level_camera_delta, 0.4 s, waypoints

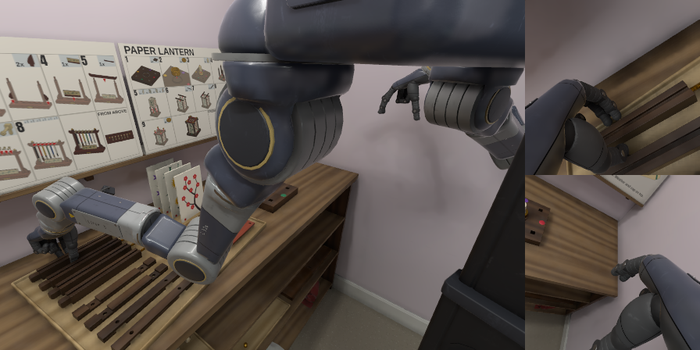R 439 152 837, 0 100 0, -54 0 84, 96, tips 15 -12 123, 24 105 124, 6 106 125, -10 40 67, -21 38 61. L -478 471 513, -1 100 0, 86 0 -50, 31, tips 15 -24 124, 24 -70 125, 6 -70 125, -10 -41 66, -21 -39 60. Base. Camera 498, 1 41 91, 100 -3 0

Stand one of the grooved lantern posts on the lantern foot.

R452483490495498507470t500520501i500478501m500481500r500499500l500501498 L500500500500500500485t500492500i500507500m500509500r500500500l500500500 B500500500
